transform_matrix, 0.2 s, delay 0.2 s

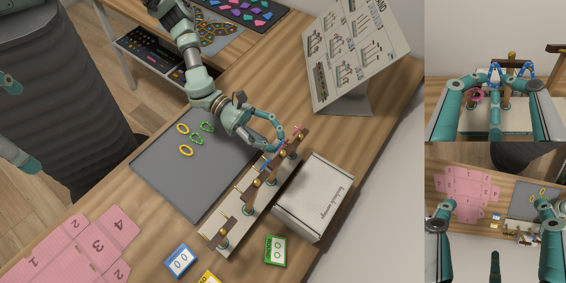R 452 23 436, 0 0 -100, 0 100 0, 142, tips 0 -82 147, 71 41 147, -71 41 147. L 533 463 147, 94 34 -11, 35 -80 49, 29, tips 0 21 146, 21 -12 147, -20 -11 146. Base. Camera 742 191 690, -46 23 -86, 50 87 -3
right matrix: -1.000 0.000 -0.002 0.452 0.000 1.000 -0.002 0.023 0.002 -0.002 -1.000 0.436; gripper: 0.142; thumb: 0.000 -0.082 0.147; index: 0.071 0.041 0.147; middle: -0.071 0.041 0.147
left matrix: -0.073 0.347 0.935 0.533 0.501 -0.798 0.335 0.463 0.863 0.493 -0.115 0.147; gripper: 0.029; thumb: 0.000 0.021 0.146; index: 0.021 -0.012 0.147; middle: -0.020 -0.011 0.146
base: 0.000 0.000 0.000

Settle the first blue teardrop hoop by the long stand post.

right matrix: -1.000 0.000 -0.003 0.452 0.000 1.000 -0.003 0.022 0.003 -0.003 -1.000 0.436
left matrix: -0.074 0.321 0.944 0.517 0.535 -0.786 0.309 0.445 0.842 0.528 -0.114 0.149; gripper: 0.039; thumb: 0.000 0.028 0.146; index: 0.024 -0.014 0.147; middle: -0.024 -0.014 0.146
